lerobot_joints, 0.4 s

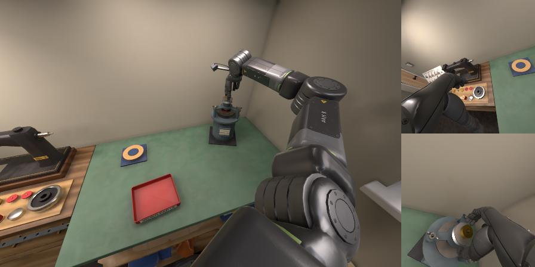R joints 125 78 -120 72 -110 69 -135, 468 -668 305, 0 0 -100, 66 -75 0, 60, tips 15 9 124, 24 85 125, 7 83 125, -10 41 66, -21 39 60. L joints 112 37 -85 95 -103 86 -123, 531 147 418, 0 0 -100, -100 0 0, 96, tips 15 12 123, 21 -106 124, 4 -106 125, -13 -107 122, -28 -104 102. Torso joints 347. Base. Head -44 40. Camera 58 -61 648, 54 -53 -65, -69 -72 1
{"right_j1.pos": 125.1, "right_j2.pos": 77.6, "right_j3.pos": -120.1, "right_j4.pos": 71.9, "right_j5.pos": -110.2, "right_j6.pos": 68.5, "right_j7.pos": -134.7, "right_grip.pos": 63, "right_thumb_x.pos": 15.2, "right_thumb_y.pos": 9.1, "right_thumb_z.pos": 124.2, "right_index_x.pos": 23.6, "right_index_y.pos": 85.1, "right_index_z.pos": 125.0, "right_middle_x.pos": 6.5, "right_middle_y.pos": 83.3, "right_middle_z.pos": 124.7, "right_ring_x.pos": -9.9, "right_ring_y.pos": 40.6, "right_ring_z.pos": 65.8, "right_little_x.pos": -21.4, "right_little_y.pos": 38.6, "right_little_z.pos": 59.7, "left_j1.pos": 111.5, "left_j2.pos": 37.5, "left_j3.pos": -85.3, "left_j4.pos": 94.9, "left_j5.pos": -103.0, "left_j6.pos": 86.0, "left_j7.pos": -122.6, "left_grip.pos": 100, "left_thumb_x.pos": 15.0, "left_thumb_y.pos": 12.0, "left_thumb_z.pos": 123.1, "left_index_x.pos": 21.1, "left_index_y.pos": -105.6, "left_index_z.pos": 124.2, "left_middle_x.pos": 3.9, "left_middle_y.pos": -106.2, "left_middle_z.pos": 125.3, "left_ring_x.pos": -12.6, "left_ring_y.pos": -106.9, "left_ring_z.pos": 121.5, "left_little_x.pos": -28.1, "left_little_y.pos": -104.4, "left_little_z.pos": 102.2, "t1.pos": 346.9, "forward.pos": 0.0, "left.pos": 0.0, "turn_left.pos": 0.0, "pan.pos": -44.0, "tilt.pos": 40.3}

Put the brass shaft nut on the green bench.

{"right_j1.pos": 124.4, "right_j2.pos": 76.8, "right_j3.pos": -119.8, "right_j4.pos": 70.0, "right_j5.pos": -109.5, "right_j6.pos": 67.7, "right_j7.pos": -135.8, "right_grip.pos": 62, "right_thumb_x.pos": 15.3, "right_thumb_y.pos": 9.2, "right_thumb_z.pos": 124.2, "right_index_x.pos": 23.6, "right_index_y.pos": 84.0, "right_index_z.pos": 125.0, "right_middle_x.pos": 6.5, "right_middle_y.pos": 83.9, "right_middle_z.pos": 125.8, "right_ring_x.pos": -9.9, "right_ring_y.pos": 40.5, "right_ring_z.pos": 65.1, "right_little_x.pos": -20.6, "right_little_y.pos": 38.7, "right_little_z.pos": 59.6, "left_j1.pos": 111.6, "left_j2.pos": 37.4, "left_j3.pos": -85.3, "left_j4.pos": 94.9, "left_j5.pos": -103.0, "left_j6.pos": 86.0, "left_j7.pos": -122.6, "left_grip.pos": 100, "left_thumb_x.pos": 15.0, "left_thumb_y.pos": 12.0, "left_thumb_z.pos": 123.1, "left_index_x.pos": 21.1, "left_index_y.pos": -105.6, "left_index_z.pos": 124.2, "left_middle_x.pos": 3.9, "left_middle_y.pos": -106.2, "left_middle_z.pos": 125.3, "left_ring_x.pos": -12.6, "left_ring_y.pos": -106.9, "left_ring_z.pos": 121.5, "left_little_x.pos": -28.2, "left_little_y.pos": -104.4, "left_little_z.pos": 102.2, "t1.pos": 347.0, "forward.pos": 0.0, "left.pos": 0.1, "turn_left.pos": 0.0, "pan.pos": -44.0, "tilt.pos": 40.3}
